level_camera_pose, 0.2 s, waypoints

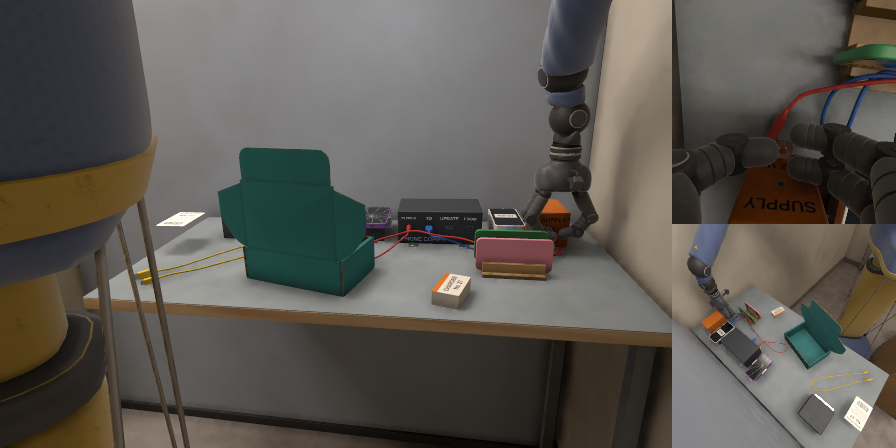R 477 363 948, 0 100 0, -99 0 17, 7, tips 0 -16 158, 15 13 160, -15 14 160. Base. Camera 400, -1 31 95, 100 5 0
R619591487500600500401500517007t500500500i500500500m500500500 B500500500

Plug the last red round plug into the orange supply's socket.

R619591487500600500401500517000t500503500i500495500m500495500
